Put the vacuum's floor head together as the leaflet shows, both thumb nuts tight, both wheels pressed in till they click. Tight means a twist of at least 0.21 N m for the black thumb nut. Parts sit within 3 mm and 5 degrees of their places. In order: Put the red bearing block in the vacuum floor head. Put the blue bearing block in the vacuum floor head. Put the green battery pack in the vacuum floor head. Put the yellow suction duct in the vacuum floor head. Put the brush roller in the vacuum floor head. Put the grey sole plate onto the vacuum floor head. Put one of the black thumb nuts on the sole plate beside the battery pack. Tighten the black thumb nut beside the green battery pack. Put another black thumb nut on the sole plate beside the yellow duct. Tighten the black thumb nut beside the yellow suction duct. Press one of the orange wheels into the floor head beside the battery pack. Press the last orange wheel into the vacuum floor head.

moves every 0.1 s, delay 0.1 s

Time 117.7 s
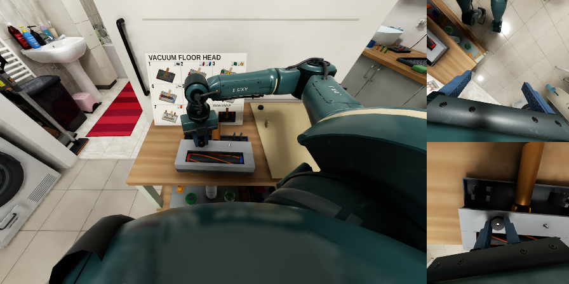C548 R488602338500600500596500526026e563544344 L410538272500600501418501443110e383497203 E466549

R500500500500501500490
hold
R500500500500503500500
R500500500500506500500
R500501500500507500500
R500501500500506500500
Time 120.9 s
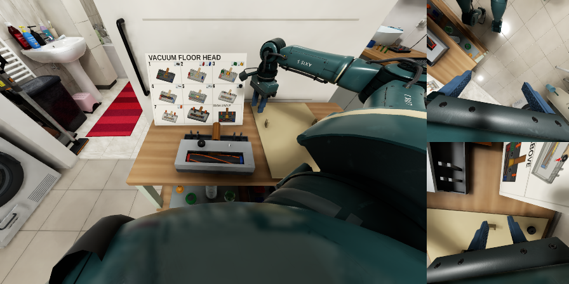C548 R548593382500600500461500592041e597539326 L410538272500600501418501443110e383497203 E466549

R525507549500454500500e476500520
R519509548501457499500
R513508544501462499500
R507507533501472499500
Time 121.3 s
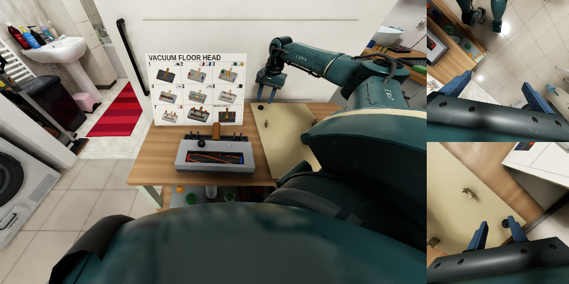C548 R559596402499600499414500551044e588540333 L410538272500600501418501443110e383497203 E466549

R502504522501482499500
R499502511501491500500
hold
hold
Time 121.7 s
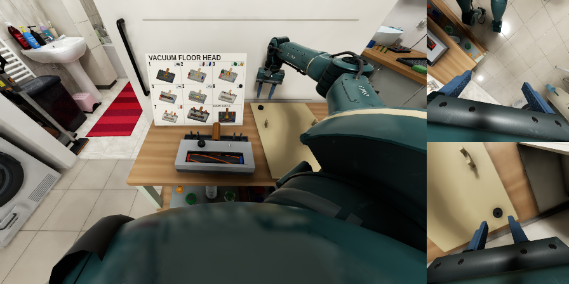C548 R561598412500600500403500524044e578541339 L410538272500600501418501443110e383497203 E466549

hold
R500500500
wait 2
R500504500
R500510500
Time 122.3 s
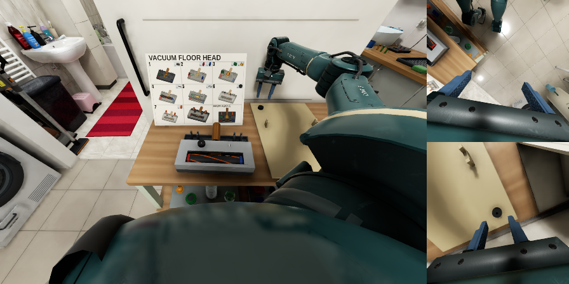C548 R561598412500600500403500524044e577541339 L410538272500600501418501443110e383497203 E466549

R501519500
R502526500500501499500
R502528500
R501525500
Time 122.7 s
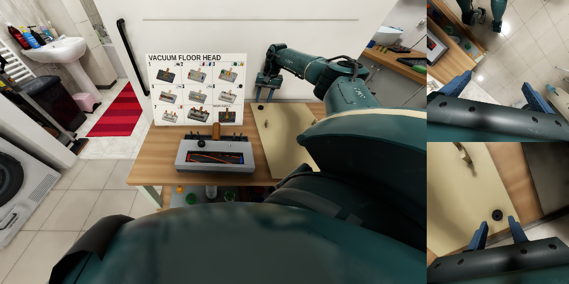C548 R562605412500600500403500524044e577543339 L410538272500600501418501443110e383497203 E466549

R500519500
R500513500
hold
R500502500
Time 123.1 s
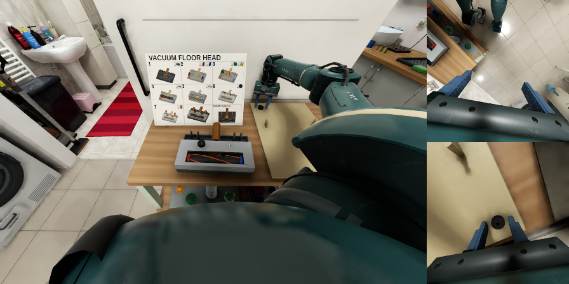C548 R562613412500600500403500525044e576546339 L410538272500600501418501443110e383497203 E466549

hold
R500500500500500500474
hold
hold
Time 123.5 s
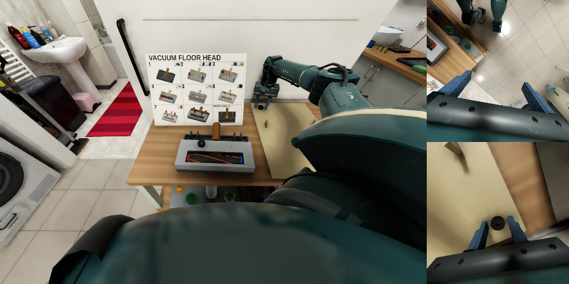C548 R562614412500600500403500525038e576546339 L410538272500600501418501443110e383497203 E466549

hold
hold
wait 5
R500494500
R500486500
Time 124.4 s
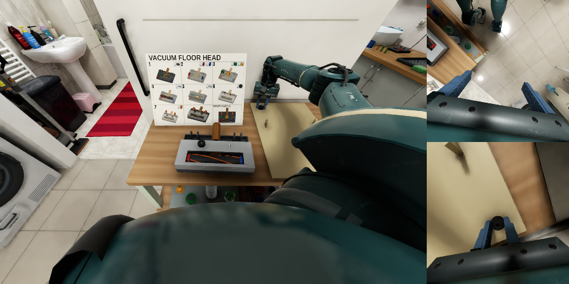C548 R562614412500600500403500525026e576546339 L410538272500600501418501443110e383497203 E466549

R500474500
R499465500
R499461497
R497463492500498500500
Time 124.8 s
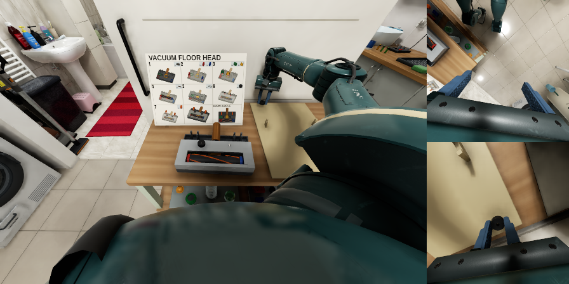C548 R562602412500600500403500525026e578541338 L410538272500600501418501443110e383497203 E466549

R491474478499494500500
R486487463499490500500
R481496450500486500500
R478499443500484500500
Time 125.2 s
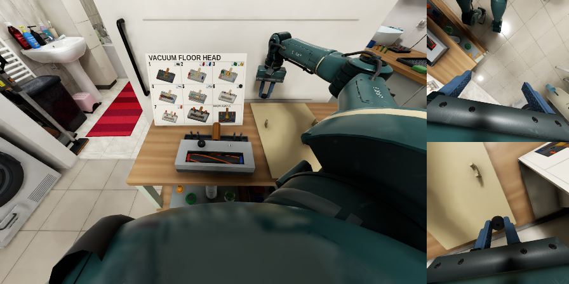C548 R559593404501600500401501517026e586539334 L410538272500600501418501443110e383497203 E466549

R473500441499482500500
R469501442498481500500
R465502444498480500500
R462502446499479501500
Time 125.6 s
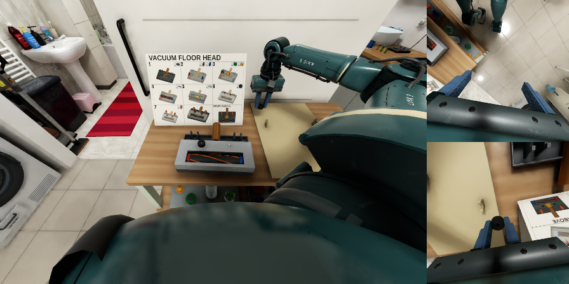C548 R548592380501600501400501493026e598539324 L410538272500600501418501443110e383497203 E466549

R459501448499478501500
R458501449499477500500
R457501450499477500500e488499512 Le500501500
R458501451499478500500
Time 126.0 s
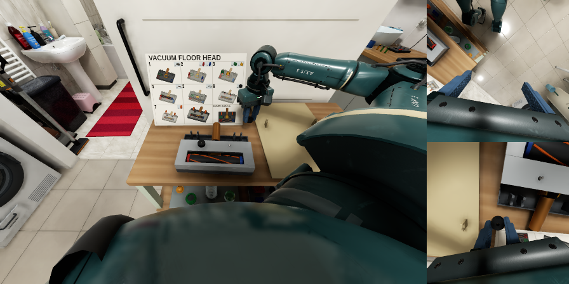C548 R532592358501600501407501462026e598539324 L410538272500600501418501443110e383497203 E466549

R461502455499480501500
R467505461499482500500
R478509474499488500500
R489512488499494500500
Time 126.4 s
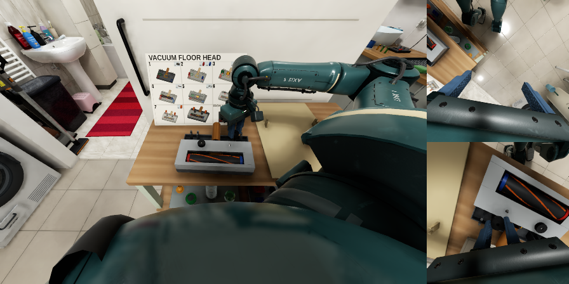C548 R516594338501600500424501435026e589540332 L410538272500600501418501443110e383497203 E466549

R497509496
R499504499500500501500
hold
hold
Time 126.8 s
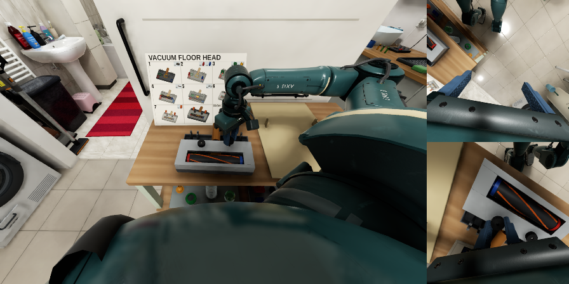C548 R514597336501600500425500433026e589540332 L410538272500600501418501443110e383497203 E466549

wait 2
R500502501
R500503501
R500505501
R500505500
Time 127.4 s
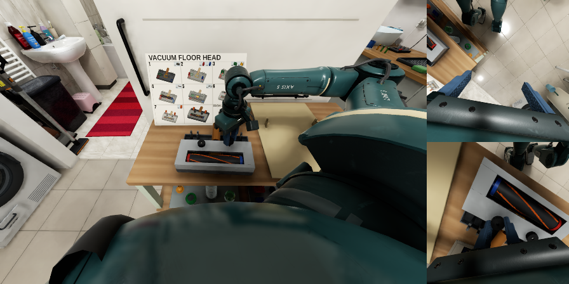C548 R514597337500600500425500434026e589540332 L410538272500600501418501443110e383497203 E466549

R500506500
R500506500
R500506500
R500505500
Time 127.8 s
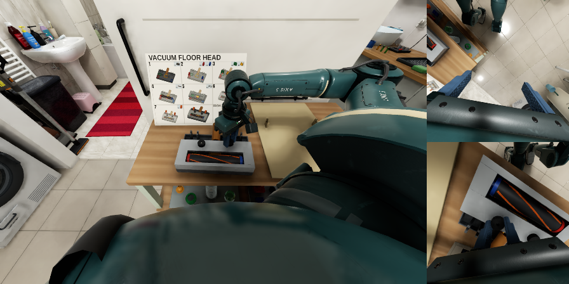C548 R514600337500600500425500434026e589541332 L410538272500600501418501443110e383497203 E466549

R500504500
R500503500
R500500500
hold
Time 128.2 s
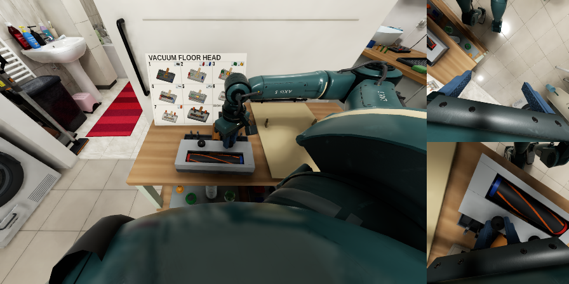C548 R514601337500600500425500434026e589541332 L410538272500600501418501443110e383497203 E466549

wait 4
R500501500500514500500
R500501500500529500500
R500501500500544500500
R500502500500553501500
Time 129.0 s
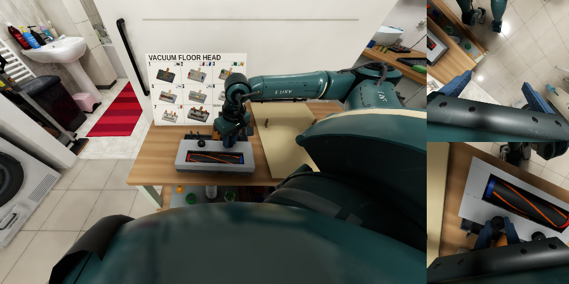C548 R514601337500600500414500449026e589542332 L410538272500600501418501443110e383497203 E466549

R500502500500557501500
R499502500500558501500
R499502500500558501500
R499502500500558501500e501498500
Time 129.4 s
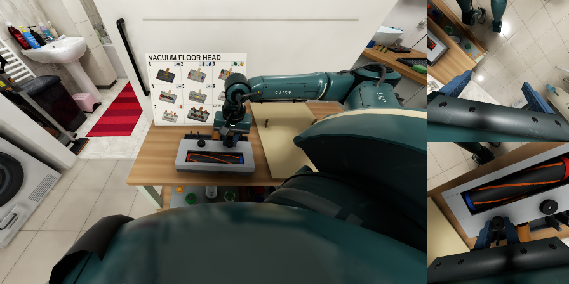C548 R514601337501600500403501525026e589542332 L410538272500600501418501443110e383497203 E466549

R499502500500558501500
R499502500500558501500
R499502501501558501500
R499502501501558501500
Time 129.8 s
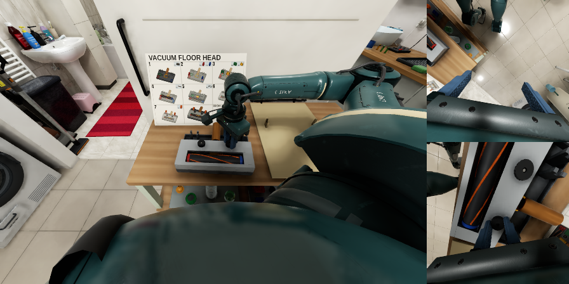C548 R514601337501600500453501588026e588542332 L410538272500600501418501443110e383497203 E466549

R499502501501558501500
R499502501501558501500
R499502501501558501500e500498500
R499502501501558501500
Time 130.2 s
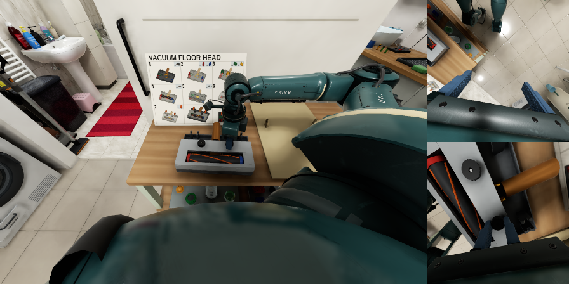C548 R514601337501600499533500594026e588543332 L410538272500600501418501443110e383497203 E466549

R499502501501558501500
R499502502501558501500
R499502502501558501500
R499502502501558501500
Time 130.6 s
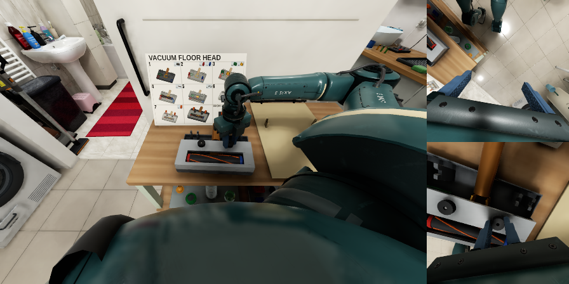C548 R514601337501600499592500540026e589543332 L410538272500600501418501443110e383497203 E466549

R499502502501558501500
R499502502501558501500e501498500
R500502502501558501500
R500502502501557501500
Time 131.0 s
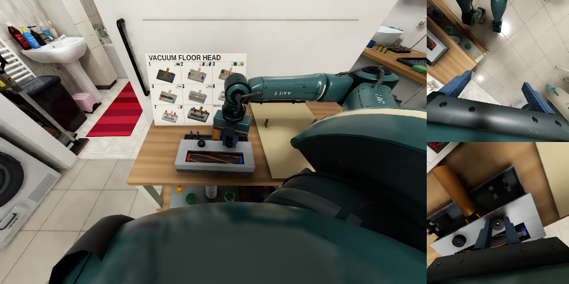C548 R514601337501600499591499459026e589543332 L410538272500600501418501443110e383497203 E466549

R500502502501549501500
R500502501501538501512
R500502501501522500500
R500501501
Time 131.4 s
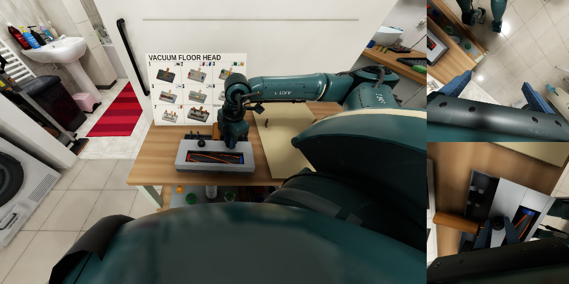C548 R514601337501600500544499410030e589543332 L410538272500600501418501443110e383497203 E466549

hold
R500499500500498501500
R500500500500486501500
R500500500500472500500
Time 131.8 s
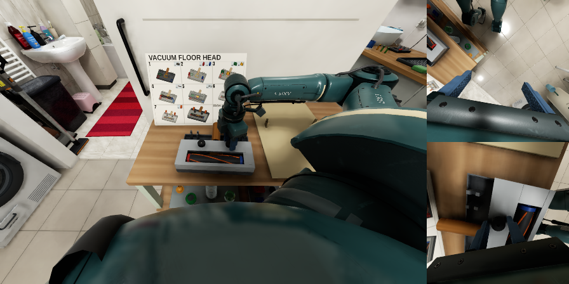C548 R514602337500600500540500408038e589543332 L410538272500600501418501443110e383497203 E466549

R500500500500457499500
R500500500500447499500
R500500500500443500500e500497500
R500500500500442500500
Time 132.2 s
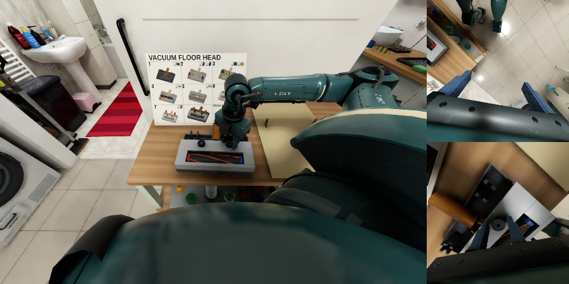C548 R514602337501600500581499442038e589544332 L410538272500600501418501443110e383497203 E466549

R500500500500442500500
R500500500500441499500
R500500500501441499500
R500500500501442500500
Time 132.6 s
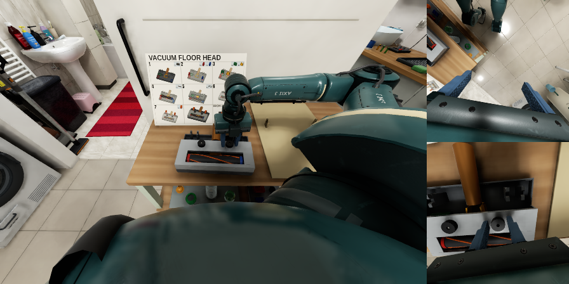C548 R514602337500600500598500521038e589543332 L410538272500600501418501443110e383497203 E466549

R500500500500442500500e501495500
R500500500500442500500
R500500500500442499500
R500500500500442499500
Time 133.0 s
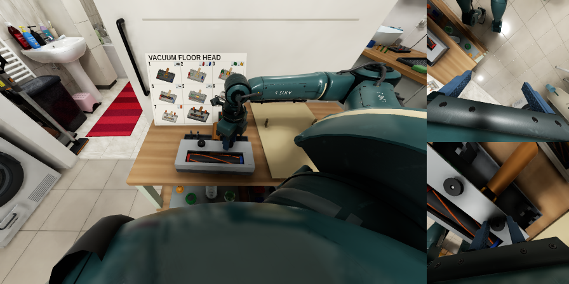C548 R514602337500600500550500586038e589542332 L410538272500600501418501443110e383497203 E466549

R500500500500441500500
R500500500500441500500
R500500500500441499500
R500500500500442499500
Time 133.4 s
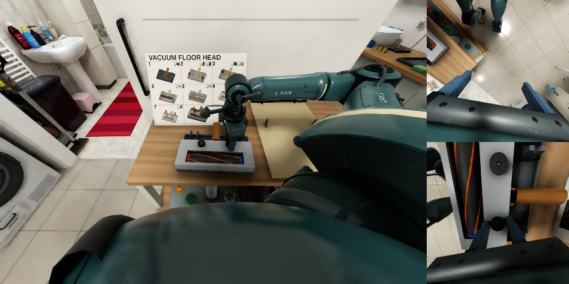C548 R514602337500600500470500595038e589542332 L410538272500600501418501443110e383497203 E466549

R500500500500442499500
R500500500500442500500e500497500
R500500500500441500500
R500500500500442500500
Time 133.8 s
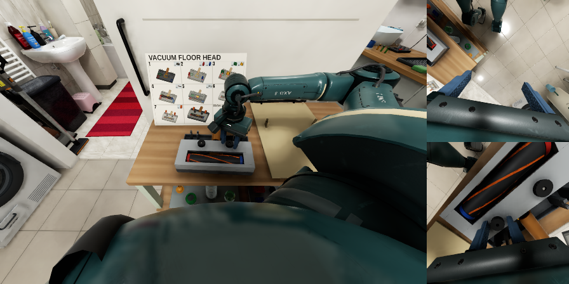C548 R514602337500600500405500532038e589542332 L410538272500600501418501443110e383497203 E466549

R500500500500442499500
R500500500500441499500
R500500500500441499500
R500500500500443500500e500497500
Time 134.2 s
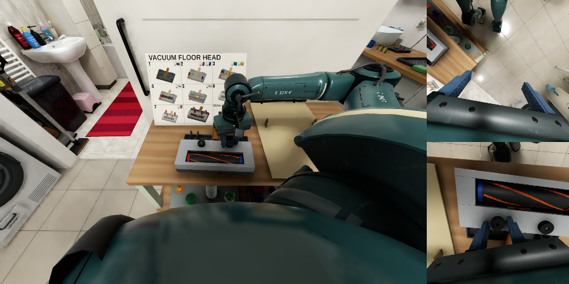C548 R514602337500600500408500460038e589542332 L410538272500600501418501443110e383497203 E466549

R500500500500451500500
R500500501500462500480
R500500500500478500500
hold
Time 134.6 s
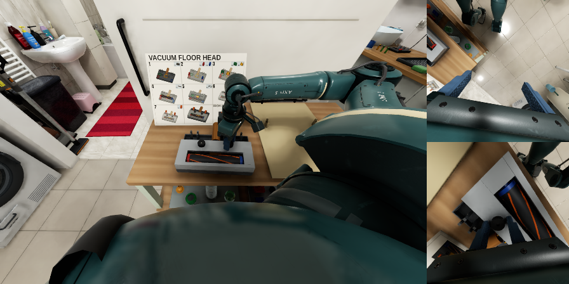C548 R514602337500600500455500411033e589542332 L410538272500600501418501443110e383497203 E466549

R500500500
R500500500500500500500
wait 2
R500500500500514500500
R500500500500530500500
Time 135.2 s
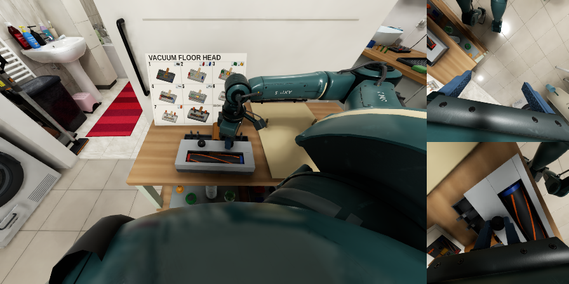C548 R514602337500600500461500408027e589542332 L410538272500600501418501443110e383497203 E466549

R500500500500544500500
R500500500500553500500
R500500500500557500500
R500500500500558501500e499498500
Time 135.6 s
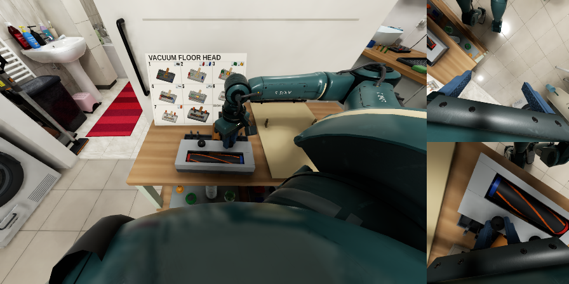C548 R514602337500600500418500442027e589542332 L410538272500600501418501443110e383497203 E466549

R500500499500558501500
R499500499500559501500
R499500499500559501500
R499500500500558501500
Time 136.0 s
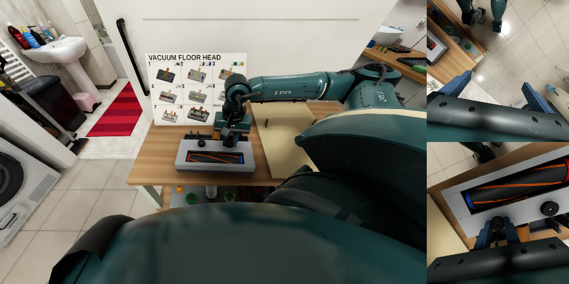C548 R514602337501600500402501522027e589542332 L410538272500600501418501443110e383497203 E466549

R499500500500558501500
R499500500500558501500e500498500
R499500500501559501500
R498500500501559501500
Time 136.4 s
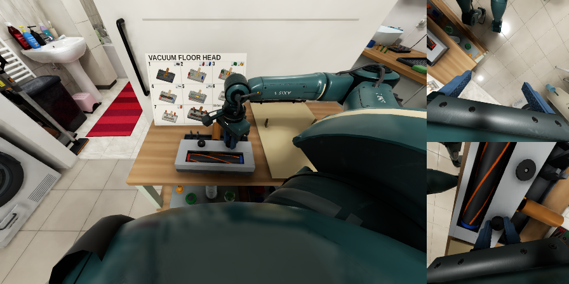C548 R514602337501600499450501587027e588542332 L410538272500600501418501443110e383497203 E466549

R498500500501559501500
R499500500501558501500
R499500501501558501500
R499500501501559501500
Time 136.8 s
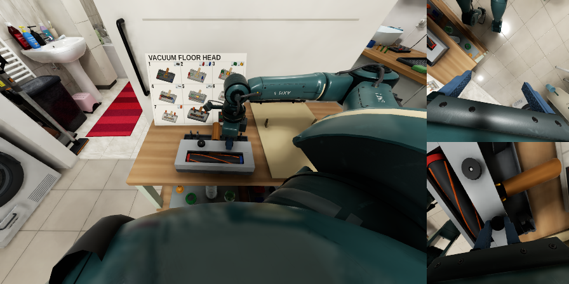C548 R514602337501600499531500595027e588543332 L410538272500600501418501443110e383497203 E466549

R499500501501559501500e500497500
R499500501501559501500
R499500501501558501500
R500500501501558500500
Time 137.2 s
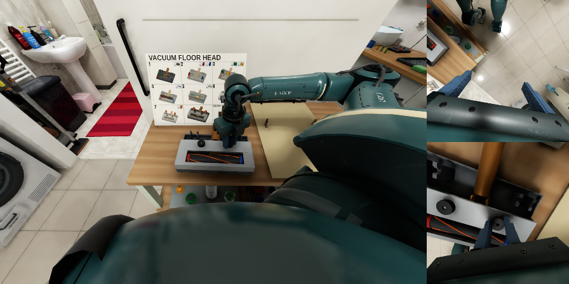C548 R514602337500600499592500540027e589543332 L410538272500600501418501443110e383497203 E466549

R500500501501558500500
R500500501500559500500
R500500501500559501500
R500500501501557501500
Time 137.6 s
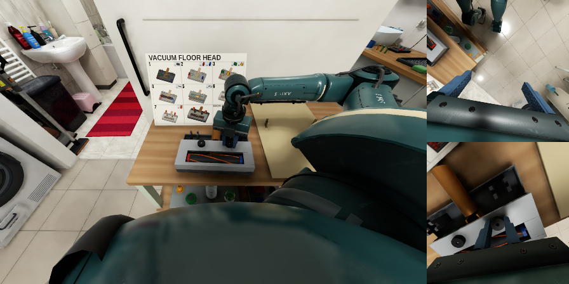C548 R514602337500600500591499460026e589543332 L410538272500600501418501443110e383497203 E466549

R500500501500550500500e499498501
R500500501500539500511
R501500501500522500500
R501500500500508500500
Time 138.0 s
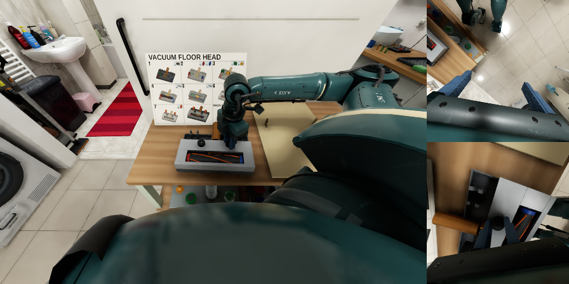C548 R514601337501600500543500410030e588543332 L410537272500600501418501443110e383497203 E466549

R500500500
R500500500500497500500
R500500500500486500500
R500500500500472500500
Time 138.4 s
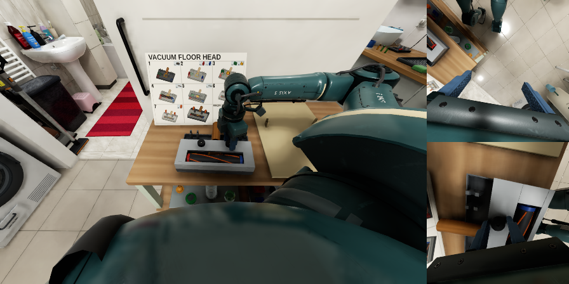C548 R514601337501600500538500408037e589543332 L410537272500600501418501443110e383497203 E466549

R500500500500457500500
R500500500500447500500
R500500500500443500500
R500500500501442500500
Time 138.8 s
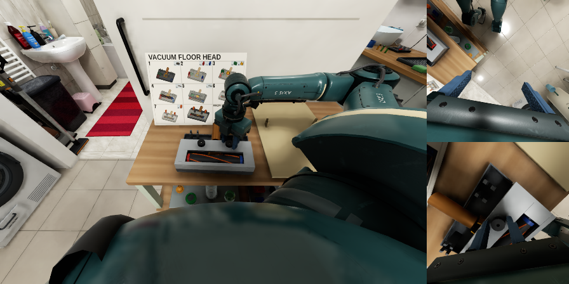C548 R514601337500600500581500441037e589543332 L410537272500600501418501443110e383497203 E466549

R500500500501441499500e499496501
R500500500500441499500
R500500500500442500500
R500500500500442500500
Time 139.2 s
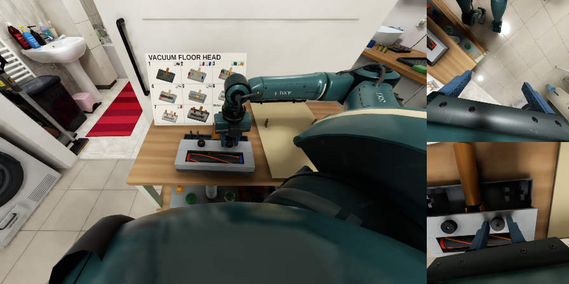C548 R514602337501600500595499531037e589543332 L410537272500600501418501443110e383497203 E466549

R500500500500441500500
R500500500500441499500
R500500500500442499500
R500499500500442500500
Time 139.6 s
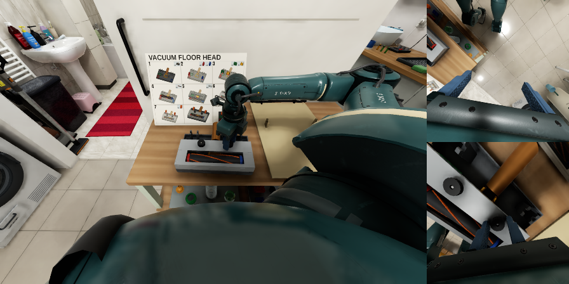C548 R514602337500600500550500587037e589543332 L410537272500600501418501443110e383497203 E466549

R500500500500442500500e500496500
R500500500500442500500
R499500500500441500500
R500500500500441499500
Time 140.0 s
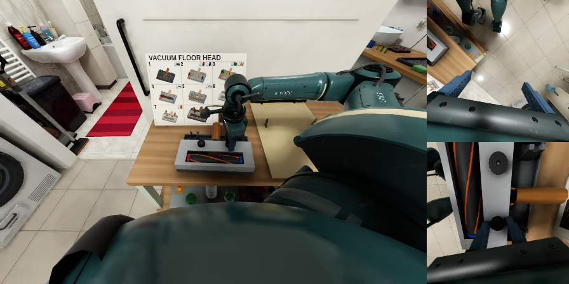C548 R514602337500600500470500595037e589542332 L410538272500600501418501443110e383497203 E466549

R500500500501441499500
R500500500500442500500
R500500500500442500500
R500500500500442499500
